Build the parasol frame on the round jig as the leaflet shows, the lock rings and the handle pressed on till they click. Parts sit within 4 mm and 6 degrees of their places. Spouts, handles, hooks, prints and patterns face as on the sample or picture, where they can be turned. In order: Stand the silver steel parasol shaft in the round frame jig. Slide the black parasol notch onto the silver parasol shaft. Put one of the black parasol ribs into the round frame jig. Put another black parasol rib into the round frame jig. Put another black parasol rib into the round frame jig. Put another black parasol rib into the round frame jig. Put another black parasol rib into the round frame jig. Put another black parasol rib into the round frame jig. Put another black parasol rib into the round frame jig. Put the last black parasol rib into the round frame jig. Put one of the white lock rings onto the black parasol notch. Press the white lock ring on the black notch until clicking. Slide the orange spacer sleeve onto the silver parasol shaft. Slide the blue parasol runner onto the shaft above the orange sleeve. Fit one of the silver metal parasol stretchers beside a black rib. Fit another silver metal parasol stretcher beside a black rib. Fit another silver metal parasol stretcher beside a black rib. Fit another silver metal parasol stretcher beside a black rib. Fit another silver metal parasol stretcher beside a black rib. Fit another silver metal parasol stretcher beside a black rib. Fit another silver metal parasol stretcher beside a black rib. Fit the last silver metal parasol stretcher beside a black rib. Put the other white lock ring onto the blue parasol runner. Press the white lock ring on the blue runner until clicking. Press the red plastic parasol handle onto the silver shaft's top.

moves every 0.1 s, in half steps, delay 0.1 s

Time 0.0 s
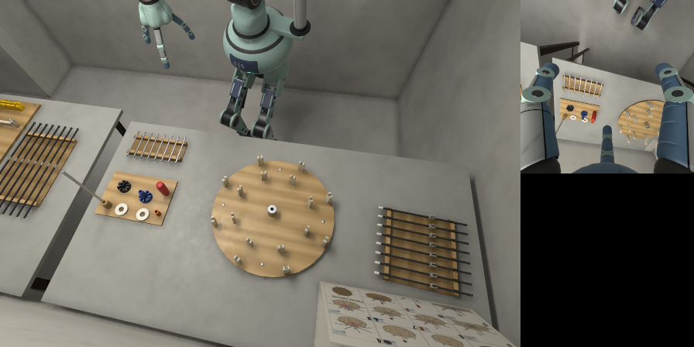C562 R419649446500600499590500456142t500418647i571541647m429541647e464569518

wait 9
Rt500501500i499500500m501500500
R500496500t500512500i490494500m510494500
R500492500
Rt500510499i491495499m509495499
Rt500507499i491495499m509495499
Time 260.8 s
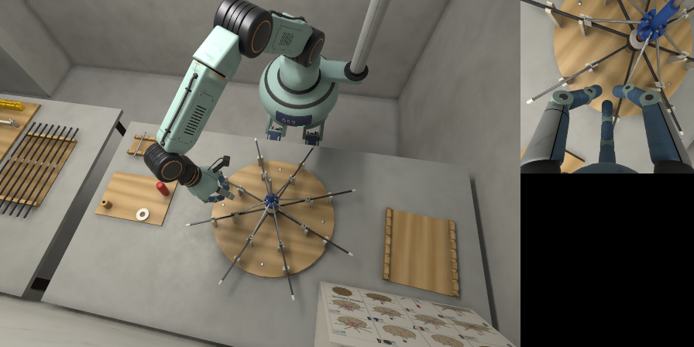C562 R464698340541591508499509400019t500482646i515509646m485509646e485601395

R404514568516548519500
R404514570514548518500
R401514571515550516500
R401514571514550518500
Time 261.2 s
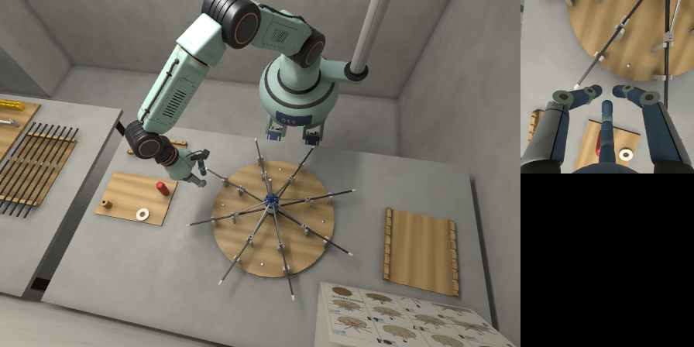C562 R439701357531595506457519412019t500482646i515509646m485509646e478599402

R403514569511550518500
R401512571510552517500
R402512566510550517500
R404514568508550516500
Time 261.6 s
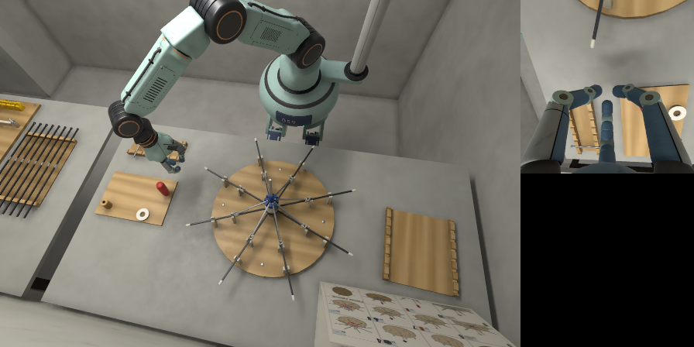C562 R417704372521598503425518437019t500482646i515509646m485509646e470601409

R403514569506552515500
R403514569505552516500
R403512569505550516500
R401514571504552515500
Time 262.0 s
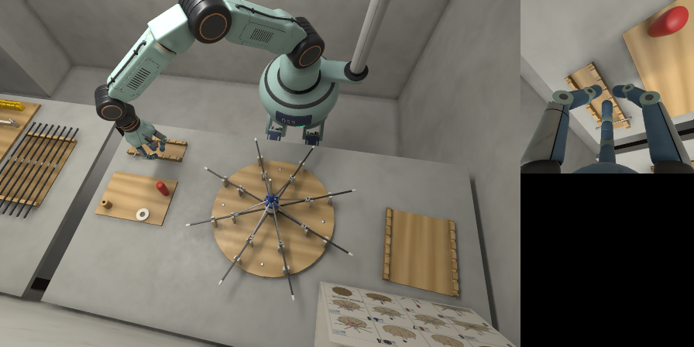C562 R396707387511599502405511471019t500482646i515509646m485509646e461605415

R401516568501552516500
R410522562499548514500
R421532558500542513500
R445542539500530510500
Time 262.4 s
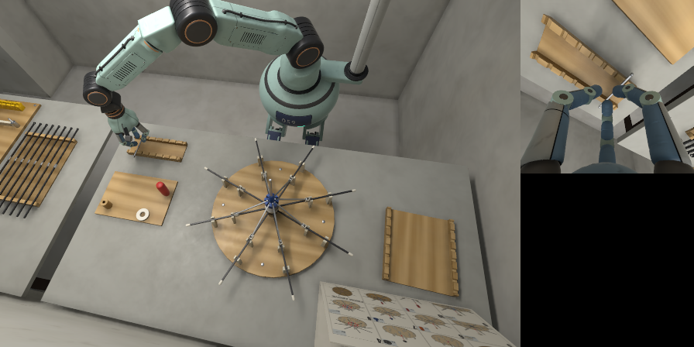C562 R375711402502600500400502509019t500483646i515509646m485509646e451612423

R474544518
R492534504500504503500
R500516500
R501504498
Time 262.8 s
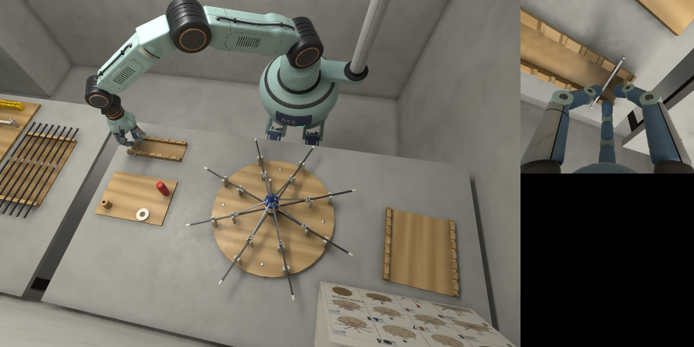C562 R370719406499600500402499519019t500483646i515509646m485509646e446619425

hold
hold
hold
R500506500
R500512500498498499500
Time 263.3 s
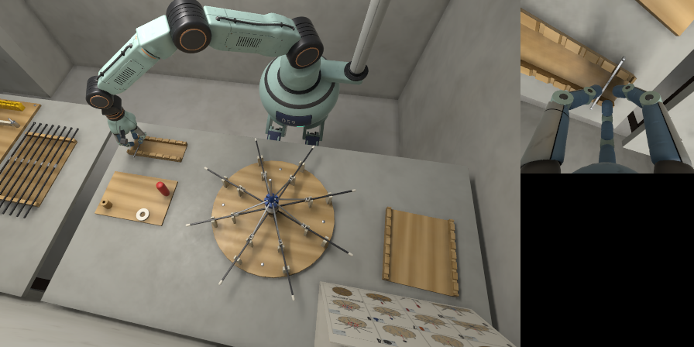C562 R370719406498600500402498519019t500483646i515509646m485509646e446619425

R500520500
R502526501
R501522498
R500514500
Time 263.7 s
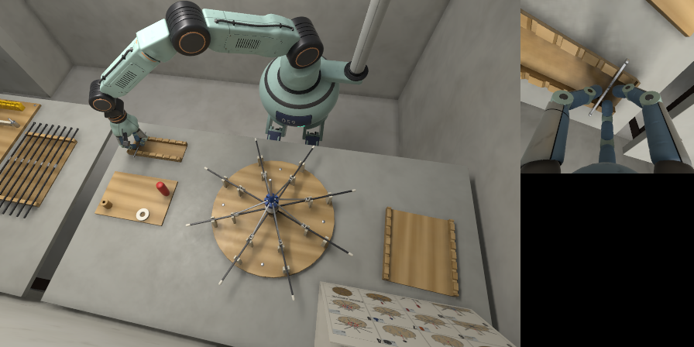C562 R370724406499600500402499518019t500483646i515509646m485509646e445621425

R500506500
hold
hold
Rt500505500i497497500m504498500
hold
